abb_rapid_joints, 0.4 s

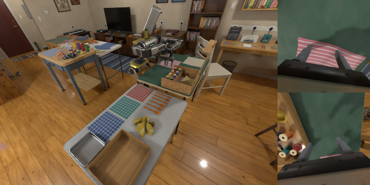R joints 103 33 -93 124 -78 87 -3, 321 -79 126, 0 0 -100, -100 -5 0, 78. L joints 76 41 -89 132 77 -91 5, 293 113 19, 0 0 -100, -100 -5 0, 78. Torso joints 291. Base. Camera 899 -1178 728, -52 57 -63, 78 63 -7
T_ROB_R: MoveAbsJ [103.3,32.8,-93.0,123.8,-78.3,87.4,-2.6], vmax, fine, tool0;
T_ROB_R: g_MoveTo 78.4;
T_ROB_L: MoveAbsJ [76.2,40.6,-89.4,132.4,76.6,-91.0,4.6], vmax, fine, tool0;
T_ROB_L: g_MoveTo 77.5;
Set_torso [291.3];
Set_base [0.0,0.0,0.0];

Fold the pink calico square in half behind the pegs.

T_ROB_R: MoveAbsJ [102.3,25.4,-94.6,122.1,-80.1,84.8,2.8], vmax, fine, tool0;
T_ROB_L: MoveAbsJ [78.2,47.9,-86.8,136.0,80.5,-91.8,0.6], vmax, fine, tool0;
Set_torso [293.5];
Set_base [0.0,0.1,0.0];
